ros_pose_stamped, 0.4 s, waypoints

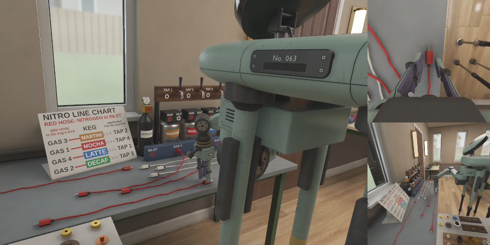R 546 -118 781, -1 -14 -99, -100 0 1, 29. Base. Camera -226 467 1271, 83 -49 -25, -50 -87 5
pose: {position: {x: 0.5463, y: -0.1178, z: 0.7814}, orientation: {x: 0.704, y: -0.706, z: 0.048, w: 0.052}}
gripper: {position: 0.0293}
base: {forward: 0.0000, left: 0.0000, turn_left: 0.000}

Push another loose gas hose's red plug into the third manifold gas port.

pose: {position: {x: 0.5457, y: -0.1174, z: 0.7587}, orientation: {x: 0.706, y: -0.705, z: 0.048, w: 0.051}}
base: {forward: 0.0001, left: -0.0002, turn_left: 0.000}
